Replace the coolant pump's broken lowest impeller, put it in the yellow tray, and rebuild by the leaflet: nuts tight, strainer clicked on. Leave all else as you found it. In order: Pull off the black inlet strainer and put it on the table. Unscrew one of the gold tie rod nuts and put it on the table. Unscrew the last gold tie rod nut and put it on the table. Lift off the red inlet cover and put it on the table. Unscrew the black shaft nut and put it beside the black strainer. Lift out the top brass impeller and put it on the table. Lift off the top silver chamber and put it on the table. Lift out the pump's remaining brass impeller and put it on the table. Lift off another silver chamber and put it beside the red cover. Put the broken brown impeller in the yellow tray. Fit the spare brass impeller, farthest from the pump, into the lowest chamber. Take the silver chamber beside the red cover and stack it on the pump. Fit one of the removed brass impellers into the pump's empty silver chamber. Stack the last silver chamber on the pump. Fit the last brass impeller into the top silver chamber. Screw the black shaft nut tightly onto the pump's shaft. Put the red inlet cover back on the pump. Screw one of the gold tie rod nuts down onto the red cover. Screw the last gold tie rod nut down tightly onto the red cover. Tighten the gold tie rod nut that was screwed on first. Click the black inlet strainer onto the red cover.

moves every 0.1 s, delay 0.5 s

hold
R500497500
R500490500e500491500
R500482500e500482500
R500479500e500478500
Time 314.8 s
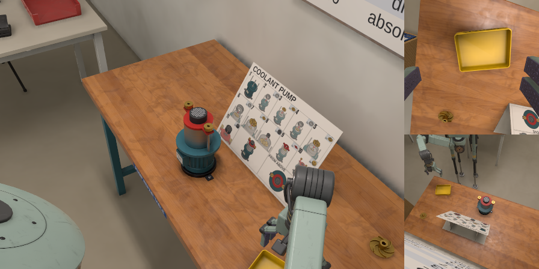C542 R551705375500600500427500569120e522667293

R500482500e500481500
R500487500e500486499
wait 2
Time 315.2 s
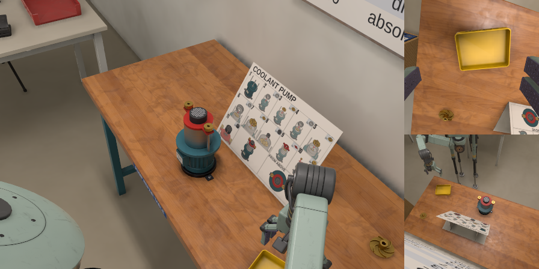C542 R551702375500600500427500569120e522666293

hold
hold
hold
B500501500
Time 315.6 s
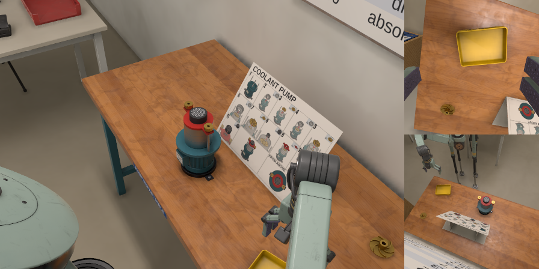C542 R551695375500600500427500569120e522657293

B500503499
B500505498
B500508497
B501511496
B501514495
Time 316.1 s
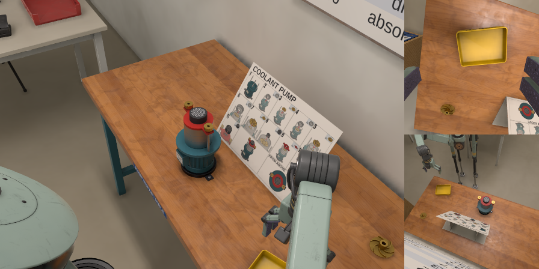C542 R551695375500600500427500569120e522657293

B500516495
B500519494
B501521493
B501523492
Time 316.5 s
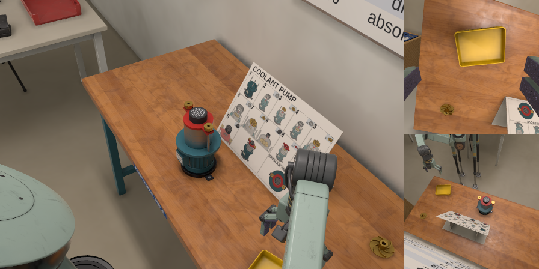C542 R550695376500600500428500569120e520657294

B501525491
B501527490
B501530489
B501531489
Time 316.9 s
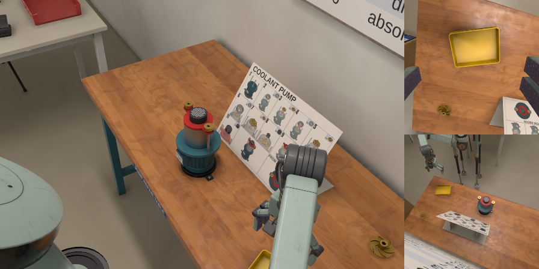C542 R546695379500600500429500571120e515657297

B502533488
B502535488
B501536487
B501537487
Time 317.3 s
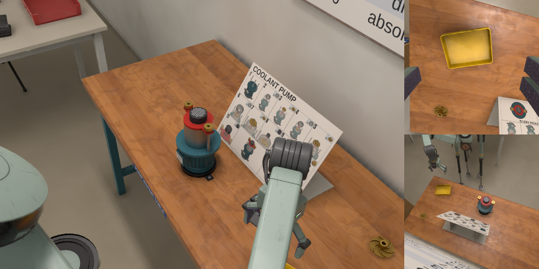C542 R540695384500600500431500573120e508657302

B502539486
B502541486
B502541486
B502543485
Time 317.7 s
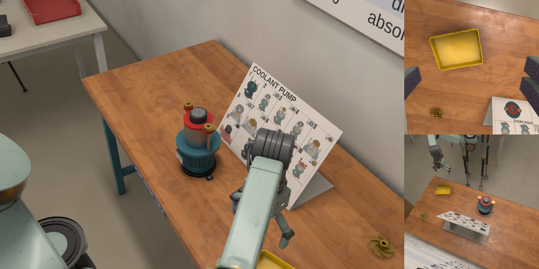C542 R533695390500600500434500575120e498657309

B502543485
B502544485
B502545484
B502545484
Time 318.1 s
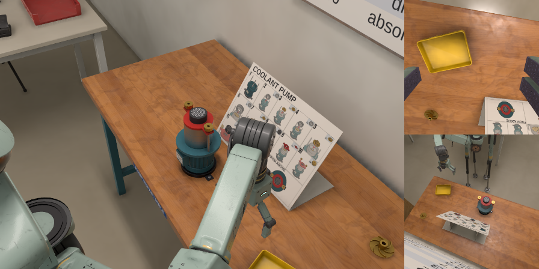C542 R525695397500600500437500578120e487657318

B502544484
B502544484
B502545484
B502544485
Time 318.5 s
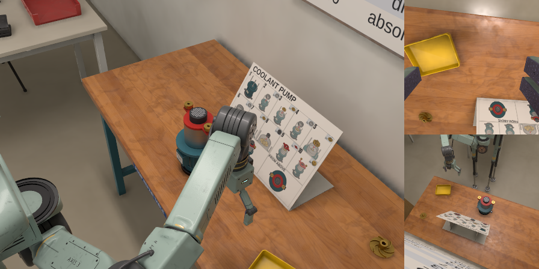C542 R516695406500600500441500581120e474657329

B502544485
B502543485
B502543485
B501542485
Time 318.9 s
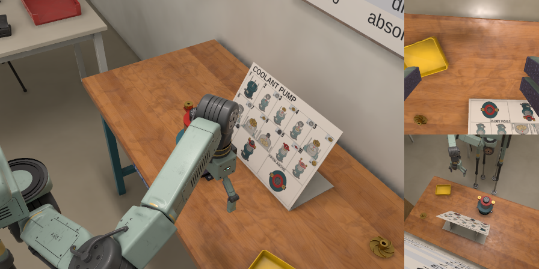C542 R508695415500600500445500584120e462657340

B501540485
R500500500 B502539486
B502538487
B502537487
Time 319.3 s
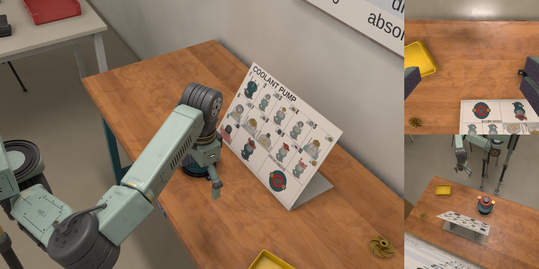C542 R500695425500600500449500586120e451657352

B501536487
B501534488
B501532489
B501530490
